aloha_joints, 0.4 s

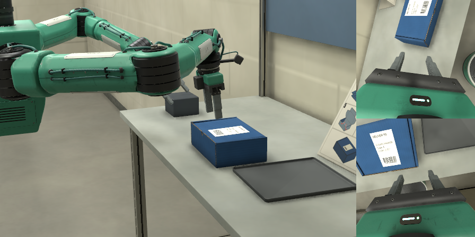R joints 95 44 -91 100 89 -88 57, 622 -219 177, 11 0 -99, -3 -100 -1, 68. L joints 100 47 -107 116 66 -40 -9, 612 97 161, 49 -49 -73, -86 -11 -50, 60. Torso joints 634. Base. Camera 45 -1727 602, 28 92 -27, 95 -30 -3
[1.751, 0.814, -1.873, 2.033, 1.159, -0.697, -0.164, 0.54, 1.661, 0.770, -1.583, 1.743, 1.549, -1.541, 1.002, 0.62, 0.634, 0.000, 0.000, 0.000]

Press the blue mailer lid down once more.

[1.760, 0.815, -1.871, 2.031, 1.174, -0.700, -0.173, 0.54, 1.715, 0.908, -1.575, 1.818, 1.539, -1.547, 0.938, 0.73, 0.629, 0.000, 0.000, 0.000]
